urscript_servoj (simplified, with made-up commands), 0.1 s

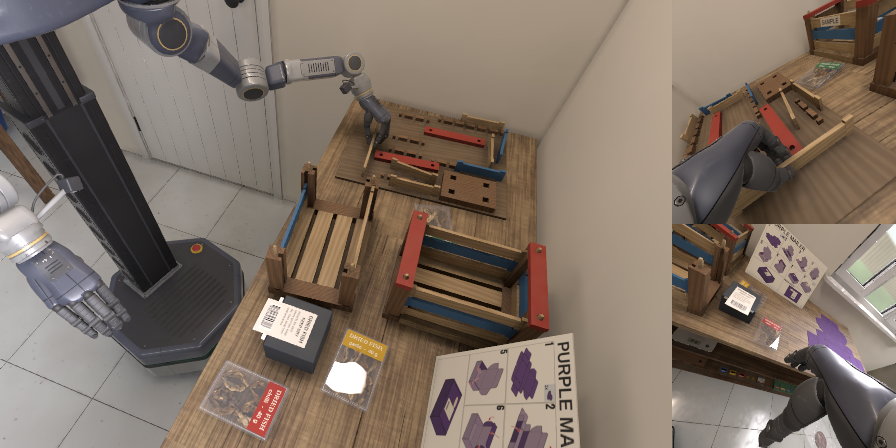R joints 82 28 -76 139 27 -103 18, 357 -234 194, 0 0 -100, 100 0 0, 96, tips 15 -12 123, 21 106 124, 4 106 125, -13 107 122, -28 104 102. L joints 78 48 -36 48 64 -70 -44, 436 609 50, 9 -25 -96, -98 -18 -5, 3, tips 15 -38 125, 21 -57 127, 4 -55 126, -13 -51 123, -28 -51 110. Torso joints 575. Base. Camera 841 -274 826, -31 54 -78, 82 57 6
right: servoj([1.4398, 0.4905, -1.3339, 2.4331, 0.4675, -1.8061, 0.3197])
right: rq_move(0)
right: set_thumb([0.015, -0.012, 0.123])
right: set_index([0.021, 0.106, 0.124])
right: set_middle([0.004, 0.106, 0.125])
right: set_ring([-0.013, 0.107, 0.122])
right: set_little([-0.028, 0.104, 0.102])
left: servoj([1.3686, 0.8393, -0.6296, 0.8406, 1.1184, -1.2279, -0.7669])
left: rq_move(247)
left: set_thumb([0.015, -0.038, 0.125])
left: set_index([0.021, -0.057, 0.127])
left: set_middle([0.004, -0.055, 0.126])
left: set_ring([-0.013, -0.051, 0.123])
left: set_little([-0.028, -0.051, 0.110])
set_torso([0.575])
set_base([0.000, 0.000, 0.0000])

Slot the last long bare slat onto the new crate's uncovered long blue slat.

right: servoj([1.4417, 0.4900, -1.3342, 2.4334, 0.4681, -1.8058, 0.3185])
left: servoj([1.3948, 0.8322, -0.6335, 0.9848, 1.0852, -1.3000, -0.6575])
left: rq_move(255)
left: set_thumb([0.017, -0.057, 0.118])
left: set_index([0.020, -0.044, 0.122])
left: set_middle([0.004, -0.050, 0.124])
left: set_ring([-0.012, -0.047, 0.120])
set_base([0.000, 0.000, 0.0002])
